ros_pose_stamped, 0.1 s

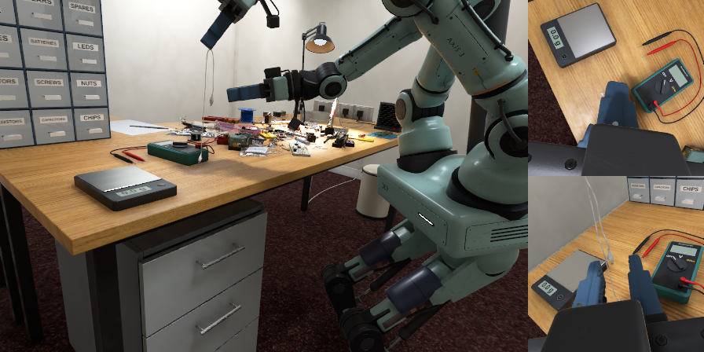R 451 -44 933, 98 -7 -21, -7 -100 0, 26. L 508 -38 1042, 58 11 -81, 18 -98 0, 0. Camera 443 717 985, -10 -95 -31, -99 8 7
right_pose: {position: {x: 0.4506, y: -0.0439, z: 0.9330}, orientation: {x: 0.777, y: -0.028, z: 0.629, w: 0.020}}
right_gripper: {position: 0.0264}
left_pose: {position: {x: 0.5084, y: -0.0377, z: 1.0423}, orientation: {x: -0.947, y: -0.084, z: -0.308, w: 0.029}}
left_gripper: {position: 0.0000}

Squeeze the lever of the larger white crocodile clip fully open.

right_pose: {position: {x: 0.4506, y: -0.0442, z: 0.9330}, orientation: {x: 0.777, y: -0.028, z: 0.629, w: 0.020}}
